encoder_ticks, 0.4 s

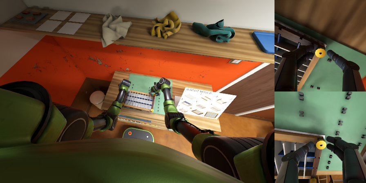R joints -9 19 63 35 -85 82, 554 -97 885, 1 -9 -100, 22 -97 9, 33, tips 0 -25 145, 12 24 146, -12 24 147. L joints -5 7 78 -19 -49 -149, 566 206 881, -1 -1 -100, 95 32 -1, 35, tips 0 27 145, 12 -25 146, -12 -25 146. Torso joints 803. Base. Camera 97 12 1789, 45 8 -89, 18 -98 0
1948,2262,2762,2445,1075,2981,33,0,-25,145,12,24,146,-12,24,147,1994,2126,2931,1831,1493,358,35,0,27,145,12,-25,146,-12,-25,146,803,0,0,2048

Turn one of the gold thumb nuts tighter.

1947,2274,2753,2437,1029,2918,33,0,-25,146,12,25,147,-12,25,147,1980,2137,2927,1743,1432,511,34,0,26,146,12,-26,146,-12,-24,147,803,0,0,2048
